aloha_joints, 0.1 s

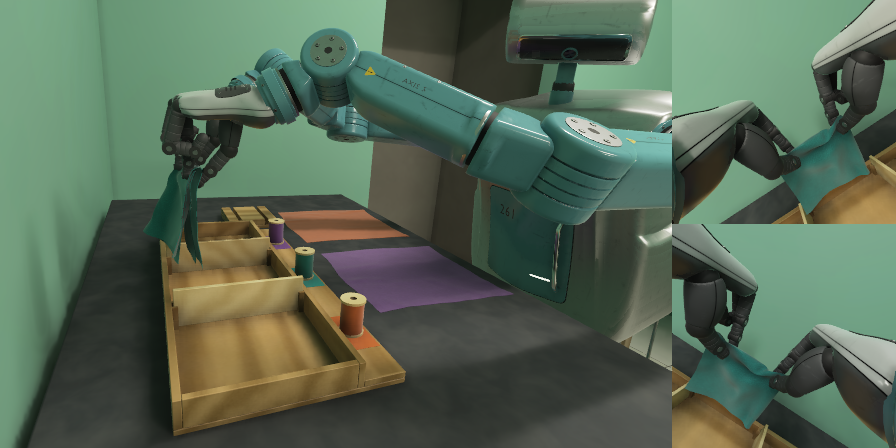R joints 109 20 -75 66 51 -53 54, 789 -73 992, 36 26 -90, 92 3 38, 0, tips 15 33 125, 18 47 124, 6 44 66. L joints 105 8 -65 59 42 -58 51, 790 11 994, 35 -27 -90, -93 4 -38, 1, tips 15 -27 124, 18 -42 122, 6 -44 67. Torso joints 143. Base. Camera 826 561 1087, -40 -88 -28, -92 39 7
[1.826, 0.141, -1.129, 1.024, 0.727, -1.009, 0.891, 0.01, 0.015, -0.027, 0.124, 0.018, -0.042, 0.122, 0.006, -0.044, 0.067, 1.896, 0.344, -1.307, 1.158, 0.884, -0.933, 0.935, 0.00, 0.015, 0.033, 0.125, 0.018, 0.047, 0.124, 0.006, 0.044, 0.066, 0.143, 0.000, 0.000, 0.000]

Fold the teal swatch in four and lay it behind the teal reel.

[1.798, 0.086, -1.133, 0.888, 0.718, -0.913, 0.842, 0.00, 0.015, -0.031, 0.123, 0.018, -0.041, 0.122, 0.006, -0.044, 0.067, 1.851, 0.316, -1.310, 1.074, 0.872, -0.862, 0.899, 0.00, 0.016, 0.041, 0.123, 0.018, 0.042, 0.122, 0.007, 0.044, 0.066, 0.143, 0.000, 0.000, 0.000]
